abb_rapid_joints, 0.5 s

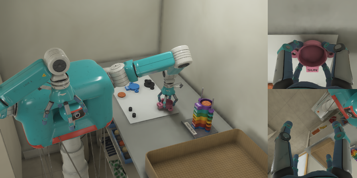R joints 113 40 -52 90 120 -116 -2, 345 -77 1313, 0 0 -100, 0 100 0, 126, tips 0 -73 123, 72 0 123, 0 72 123, -72 0 123. L joints 101 81 131 113 -95 -44 52, -27 632 902, 0 0 -100, 80 60 0, 70, tips 0 41 123, 41 0 123, 0 -43 123, -43 0 123. Torso joints 491. Base. Camera 1149 -239 1925, -74 40 -54, 47 88 0
T_ROB_R: MoveAbsJ [113.0,39.8,-52.0,90.5,120.2,-115.8,-2.3], vmax, fine, tool0;
T_ROB_R: g_MoveTo 126.1;
T_ROB_R: Set_thumb [0.0,-72.6,123.2];
T_ROB_R: Set_index [72.4,0.0,123.3];
T_ROB_R: Set_middle [0.0,72.4,123.3];
T_ROB_R: Set_ring [-72.4,0.0,123.3];
T_ROB_L: MoveAbsJ [101.2,81.2,130.7,113.0,-95.3,-44.3,51.6], vmax, fine, tool0;
T_ROB_L: g_MoveTo 69.8;
T_ROB_L: Set_thumb [0.0,40.5,122.6];
T_ROB_L: Set_index [40.5,0.0,122.7];
T_ROB_L: Set_middle [0.0,-42.7,123.0];
T_ROB_L: Set_ring [-42.7,0.0,123.0];
Set_torso [491.4];
Set_base [0.0,0.0,0.0];

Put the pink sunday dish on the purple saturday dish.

T_ROB_R: MoveAbsJ [113.1,39.8,-52.0,90.4,120.2,-115.9,-2.3], vmax, fine, tool0;
T_ROB_L: MoveAbsJ [108.6,64.6,109.0,117.4,-104.6,-62.1,63.2], vmax, fine, tool0;
T_ROB_L: g_MoveTo 54.8;
T_ROB_L: Set_thumb [0.0,21.6,117.8];
T_ROB_L: Set_index [13.4,0.0,115.0];
T_ROB_L: Set_middle [0.0,-12.6,114.4];
T_ROB_L: Set_ring [-12.6,0.0,114.3];
